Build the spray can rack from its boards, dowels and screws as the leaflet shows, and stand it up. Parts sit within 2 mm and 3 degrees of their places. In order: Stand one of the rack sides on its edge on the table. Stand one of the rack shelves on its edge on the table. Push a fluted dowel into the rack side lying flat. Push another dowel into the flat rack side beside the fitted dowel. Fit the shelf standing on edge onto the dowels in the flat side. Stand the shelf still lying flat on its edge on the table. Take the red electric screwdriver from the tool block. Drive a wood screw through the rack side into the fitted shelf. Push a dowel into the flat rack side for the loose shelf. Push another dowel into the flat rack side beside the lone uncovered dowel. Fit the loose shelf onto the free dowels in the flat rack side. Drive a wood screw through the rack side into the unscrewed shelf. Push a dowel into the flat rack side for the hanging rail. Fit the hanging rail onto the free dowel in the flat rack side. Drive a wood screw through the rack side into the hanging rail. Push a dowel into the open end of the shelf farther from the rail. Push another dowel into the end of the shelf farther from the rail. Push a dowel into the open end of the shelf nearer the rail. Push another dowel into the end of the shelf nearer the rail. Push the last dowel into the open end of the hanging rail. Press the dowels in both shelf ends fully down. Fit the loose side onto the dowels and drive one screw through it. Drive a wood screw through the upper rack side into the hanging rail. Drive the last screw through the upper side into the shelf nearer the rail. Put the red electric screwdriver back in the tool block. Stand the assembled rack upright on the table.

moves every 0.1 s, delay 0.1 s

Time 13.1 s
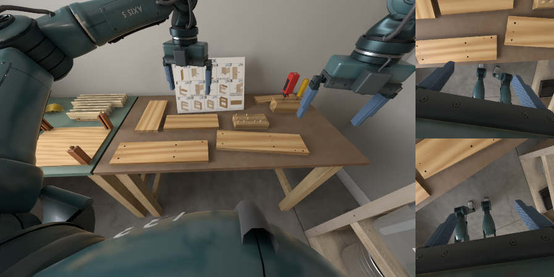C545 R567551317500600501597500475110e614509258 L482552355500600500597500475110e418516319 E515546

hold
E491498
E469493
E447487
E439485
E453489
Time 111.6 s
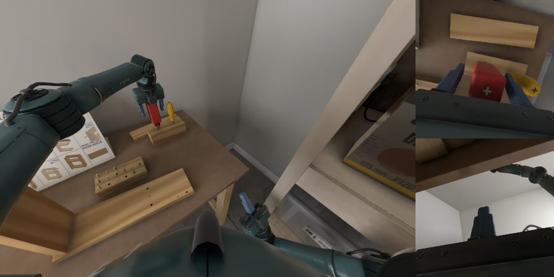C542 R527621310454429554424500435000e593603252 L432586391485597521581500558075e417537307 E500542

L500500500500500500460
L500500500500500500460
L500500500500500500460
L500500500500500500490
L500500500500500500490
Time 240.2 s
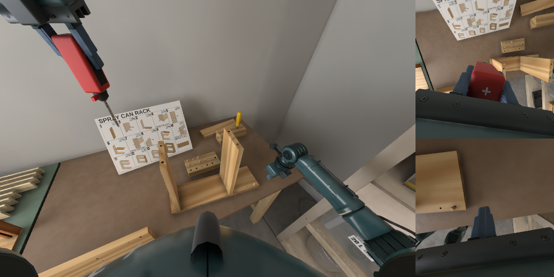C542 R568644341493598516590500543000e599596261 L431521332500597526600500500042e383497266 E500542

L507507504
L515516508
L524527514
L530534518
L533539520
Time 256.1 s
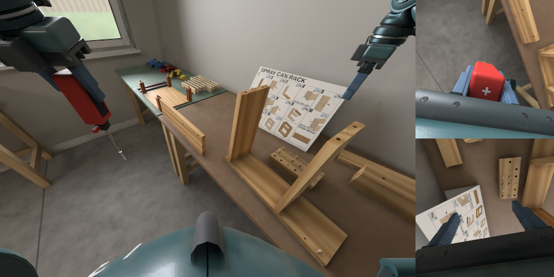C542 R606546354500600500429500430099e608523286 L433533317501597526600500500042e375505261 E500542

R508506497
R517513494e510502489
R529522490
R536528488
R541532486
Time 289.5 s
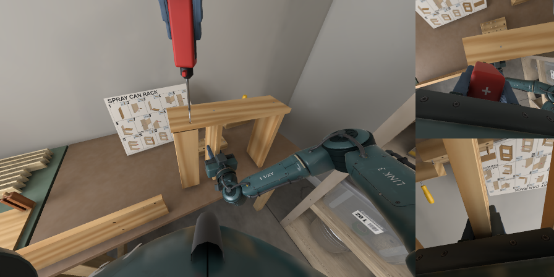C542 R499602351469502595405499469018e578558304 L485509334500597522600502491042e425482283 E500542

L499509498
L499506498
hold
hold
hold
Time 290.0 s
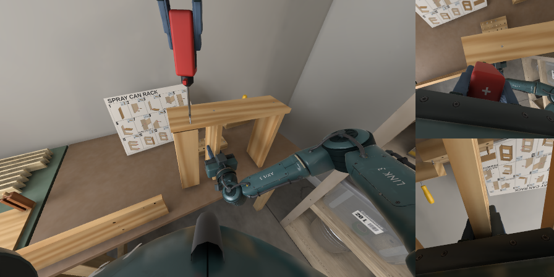C542 R499602351469502595405499469018e578558304 L485513334500597522600502491042e424483284 E500542

L500503498
L500509498
L499511498
L499509499
L500509499
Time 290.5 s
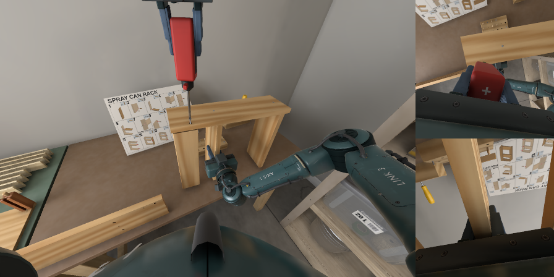C542 R499602351469502595405499469018e578559304 L485516333500597522600502491042e422484285 E500542

L502509499
L502507499
L502506499
L501507500
hold
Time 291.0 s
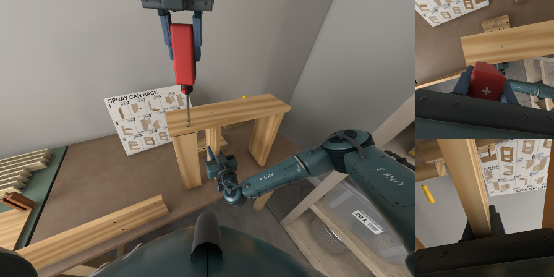C542 R499603351469501595405501469018e578559304 L484518333498597523600504492042e422484285 E500542

hold
L502507499
L502507499
hold
L502507500
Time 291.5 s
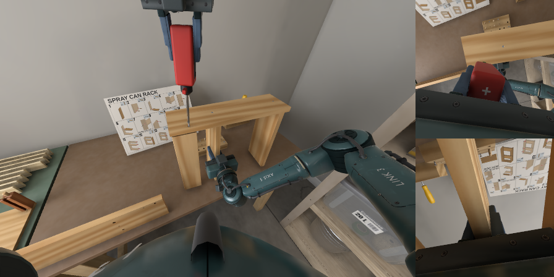C542 R499603351469502595405501469018e578559304 L484518333498597522600504492042e422484285 E500542

hold
L502507500e496501500
Le496500500
L502507500
hold
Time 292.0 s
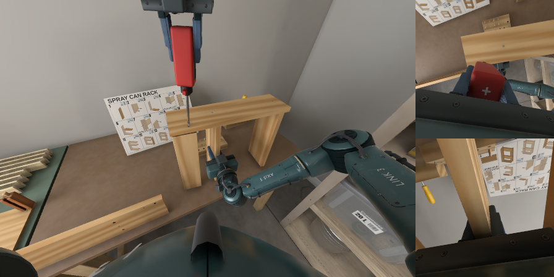C542 R499603351469502595405500469018e578559304 L484519333498598522600504492042e422484285 E500542

L501507500
L501507500
L502508500
hold
hold
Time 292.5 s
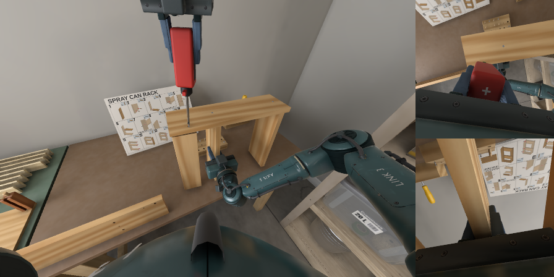C542 R499603351469502595405500469018e578559304 L484519333498598522600504492042e422484285 E500542

hold
hold
hold
hold
hold
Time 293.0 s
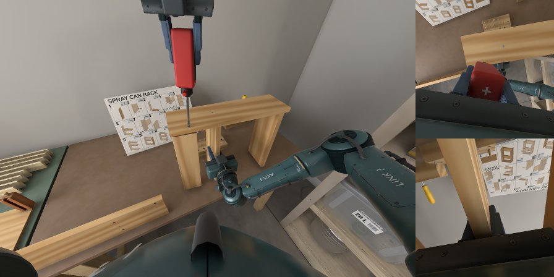C542 R499603351469502595405500469018e578559304 L484519333498598522600504492042e422484285 E500542

L502509501
L502512501
L502513501
L502514502
L501514502
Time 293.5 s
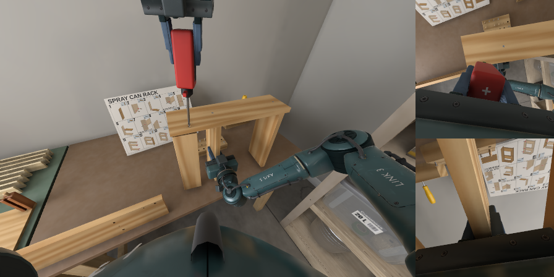C542 R499603351469502595405500469018e578559304 L484520333498597522600504492042e421484285 E500542

hold
L501514501
L501514501
hold
hold
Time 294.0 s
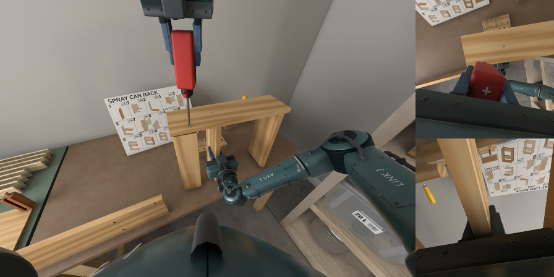C542 R500603351470502595405500470018e578559304 L484520333498597522600503492042e421485285 E500542

L500514501
hold
hold
hold
hold
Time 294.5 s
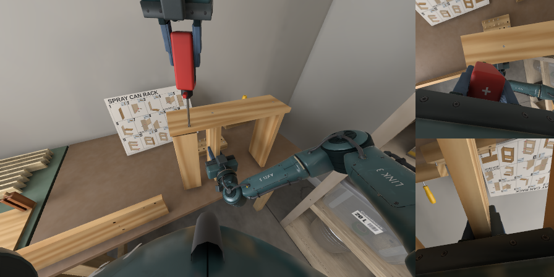C542 R499603351470502595405500470018e578559304 L484521333499597523600503492042e421485285 E500542

L500513501
L500513501
hold
hold
hold
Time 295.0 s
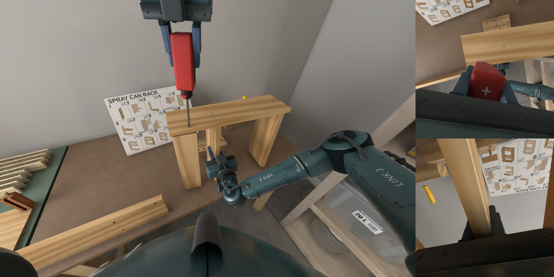C542 R499603351470502595405500470018e578559304 L484521333499597523600503492042e420485285 E500542

hold
hold
hold
hold
hold
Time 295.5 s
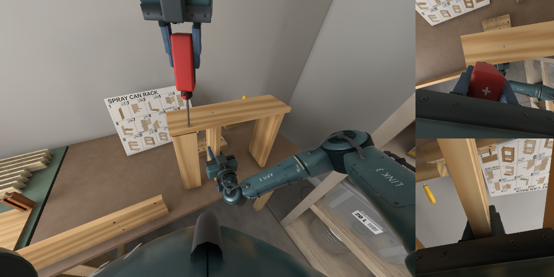C542 R499603351470502595405501470018e578559304 L484521333498597523600503493042e420485285 E500542

hold
hold
hold
L501510500
hold
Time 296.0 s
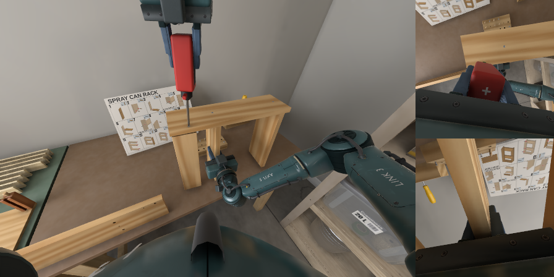C542 R499603351470502595405501470018e578559304 L484522333498597522600503493042e420485285 E500542

hold
hold
hold
hold
hold
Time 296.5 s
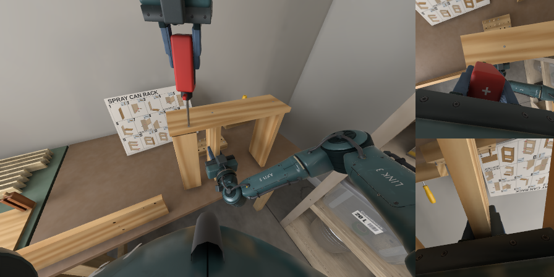C542 R499603351470502595405501470018e578559304 L484522333498597522600503493042e420485285 E500542

hold
hold
hold
hold
hold
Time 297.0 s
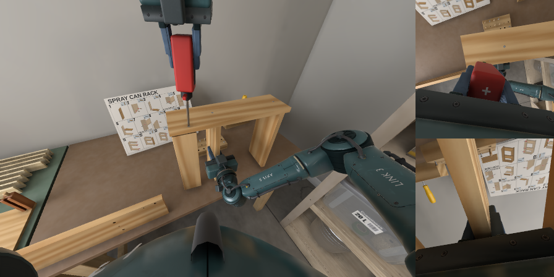C542 R499603351470502595405501470018e578559304 L484522333498597522600503493042e420485285 E500542

hold
hold
hold
hold
hold
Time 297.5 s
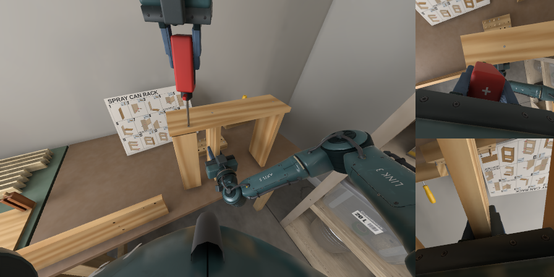C542 R499603351470502595405501470018e578559304 L484522333498597522600503493042e420485285 E500542

hold
hold
hold
hold
hold
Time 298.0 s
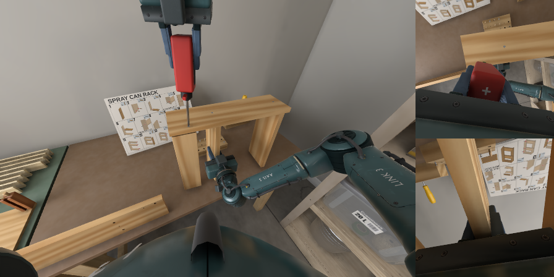C542 R499603351470502595405501470018e578559304 L484522333498597522600503493042e420485285 E500542

hold
hold
hold
hold
hold
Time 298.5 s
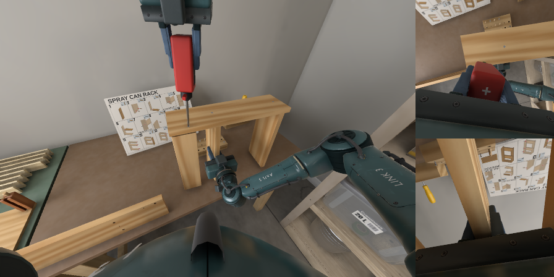C542 R499603351470502595405501470018e578559304 L484522333498597522600504493042e420485285 E500542

R498493501 L502509500
L502510500
R498494500 L502511500
R498494500 L501512500
R498495500 L501513501
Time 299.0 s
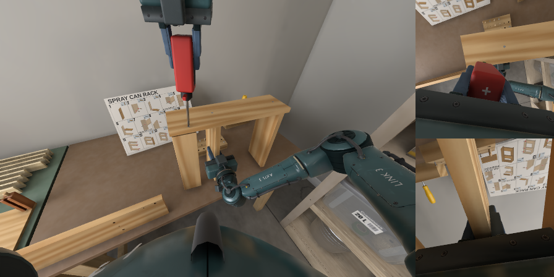C542 R499603351470502595405500470018e577560304 L484522333498597522600504493042e420485285 E500542

L501514501
R498496501 L501515501
L501516501
R497495500
hold
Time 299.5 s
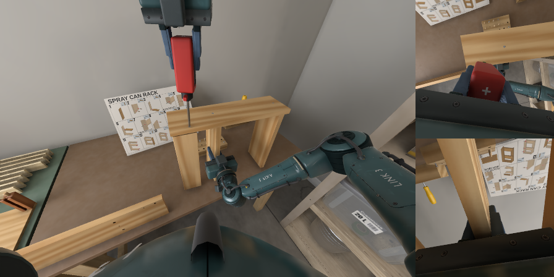C542 R499604351470502595405499470018e577560304 L484522333499597523600503493042e419485286 E500542

hold
hold
hold
hold
L501514501
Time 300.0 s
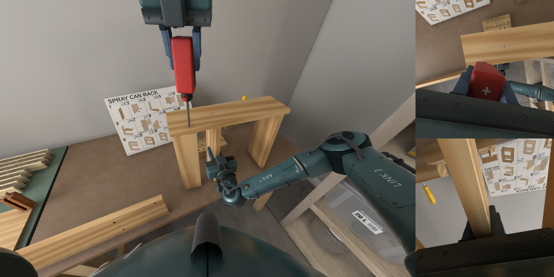C542 R499604351470502595405500470018e577560304 L484523333499597523600503493042e420485286 E500542

hold
hold
hold
hold
hold
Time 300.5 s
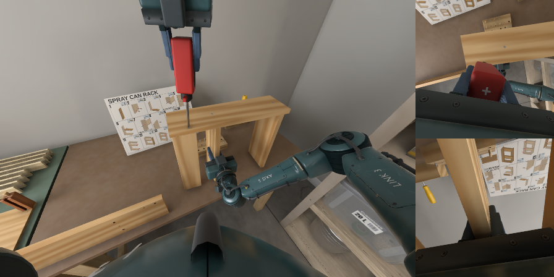C542 R499604351470501595405500470018e577560304 L484523333498597522600503493042e420485286 E500542

hold
hold
hold
L502514502
hold
L502515502
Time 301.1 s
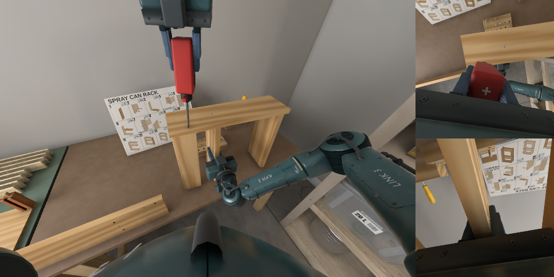C542 R499604351470501595405501470018e577560304 L484523333498598522600504494042e420485286 E500542

L502516502
hold
hold
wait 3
L501509501500502499500
L500501499500501499500
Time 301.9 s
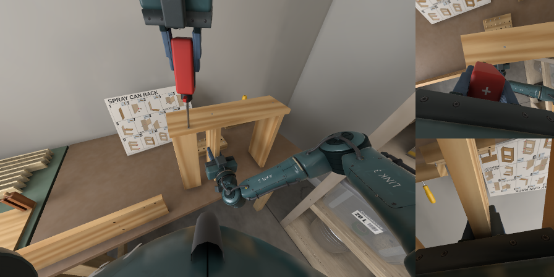C542 R499604351470501595405500470018e577560304 L484523333498598522600504494042e420485286 E500542

L500490498500501499500
L498479496500500499500
L487474491e493492488
L473475487501499499500e479492483
L460482485e466498481
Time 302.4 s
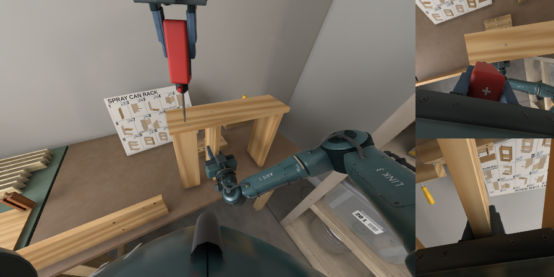C542 R498603351469502595405499469018e577559304 L480515331498598522600503494042e420483283 E500542

L452490487501498499500e460504482
L449501494501498499500e458511485
L448508501501498500500e460516487
L448513505501498500500e462519488
L450513506501498499500e465519487
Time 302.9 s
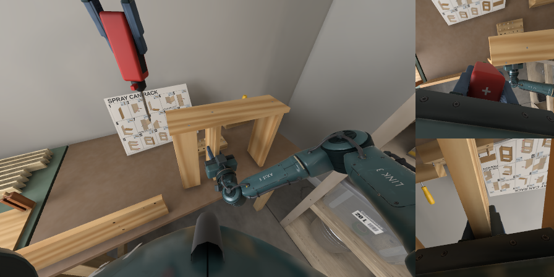C542 R499603351469502595405499469018e578559304 L455514328499597524600502497042e400486275 E500542

L454511505501498499500
L459510504
L468508503501499500500
L475506502
L483503500
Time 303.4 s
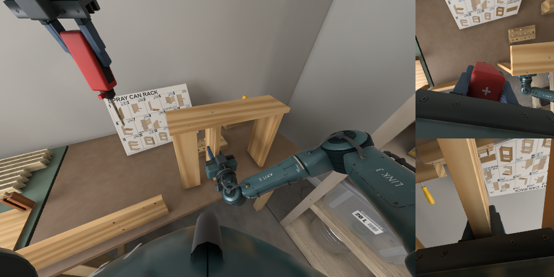C542 R499603351469502595405499469018e578559304 L435520331500597526600500500042e385496269 E500542

L490501500500499500500
L496500499
L499499499
hold
hold
R503482499500500502500
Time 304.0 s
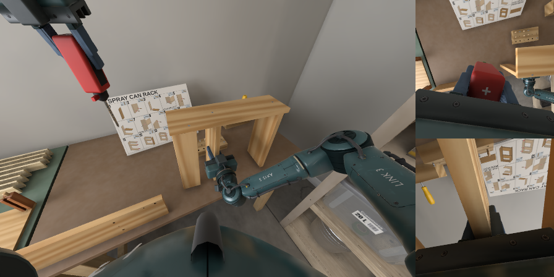C542 R499603351469502595405499469018e578559304 L431521332500597526600500501042e383499268 E500542

R505465499498501508500
R508449501496501516500e519480496
R508446501495501521500e523480494
R509446503495501524500e524482492
R509450503494500525500e522486490
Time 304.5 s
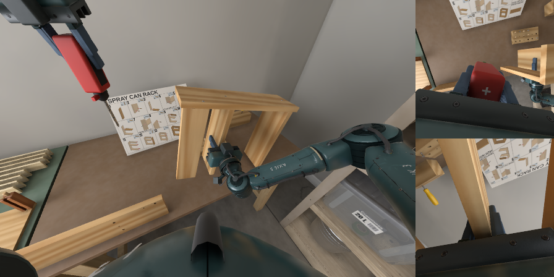C542 R502586351470503595408474471018e586552302 L431521332500597526600500501042e383498268 E500542

R509456503494500526500e520489490
R509462502494500525500e516494490
R508471502494501525500e514500491
R508477502494500525500e512501491
R509483502494500525500e510504491
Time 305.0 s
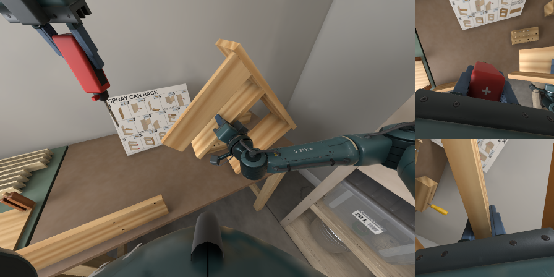C542 R506567353469502595433428480018e597549297 L431521332500597526600500501042e383498268 E500542

R510485502494501525500e510506491
R509488502494501524500e510508491
R509488502494500524500e509509490
R509489502494500524500e508507491
R510490502493501525500e507506492
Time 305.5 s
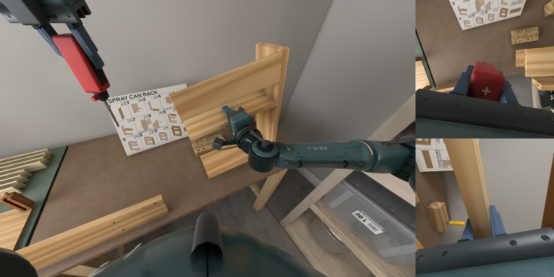C542 R511561354468501595478403494018e603553291 L431521332500597526600500501042e383498268 E500542

R509489502493501525500e507506492
R508489502493500525500e508506491
R509489502493500525500e507506491
R510490502493501525500e506506492
R509493502493501526500e505509492
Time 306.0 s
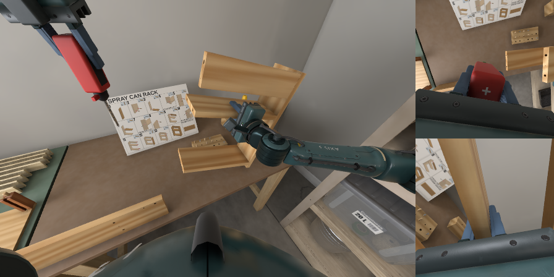C542 R516558356468501595527404510018e607557286 L431521332500597526600500501042e383498268 E500542

R509497501493501526500e505511491
R509503502493500526500e505513489
R509510502492500526500e504516488
R510520502492500526500e503520485
R510527501492501526500e502522484
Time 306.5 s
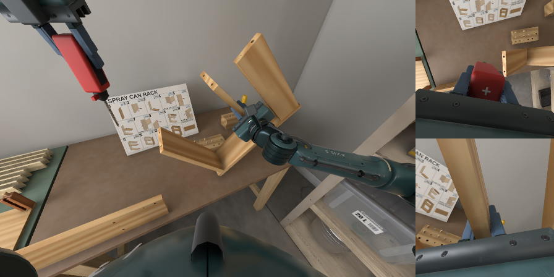C542 R520559358468499595570432523018e609564281 L431521332500597526600500501042e383498268 E500542

R509535501491501526500e500525482
R508540501491500526500e498526481
R508545501491500524500e497526481
R508546500491501522500e496524482
R506544500492501519500e494522484
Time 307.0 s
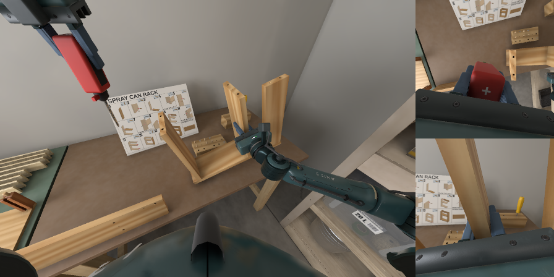C542 R525579359469499595592475530018e609578271 L431521332500597526600500501042e383498268 E500542

R505539500493500517500e493519485
R503527499495500511500e495513490
R501516498497500507527e497506496
R500506499
hold
